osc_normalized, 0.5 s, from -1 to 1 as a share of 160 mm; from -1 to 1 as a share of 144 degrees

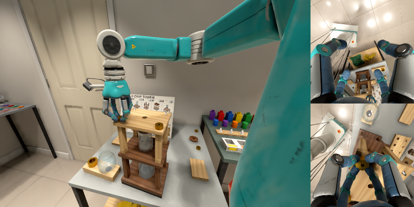R 434 -238 319, 0 0 -100, -7 -100 0, 18, tips 0 -15 122, 16 0 122, 0 16 122, -16 0 122. L 307 319 527, 0 0 -100, 63 77 0, 77, tips 0 45 123, 45 0 123, 0 -46 123, -46 0 123. Base. Head -50 20. Camera 136 -71 485, 60 -72 -34, -77 -64 0

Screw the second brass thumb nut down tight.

[0.002, 0.004, -0.001, 0.005, 0.001, -0.433, 0.94, 0.000, 0.000, 0.000, 0.000, 0.000, 0.000, 0.000, 0.000, 0.000, 0.000, 0.000, 0.000, 0.000, 0.000, 0.000, 0.000, 0.000, 0.000, -0.23, 0.000, 0.000, 0.000, 0.000, 0.000, 0.000, 0.000, 0.000, 0.000, 0.000, 0.000, 0.000, 0.000, 0.000, 0.000, 0.000, 0.000]
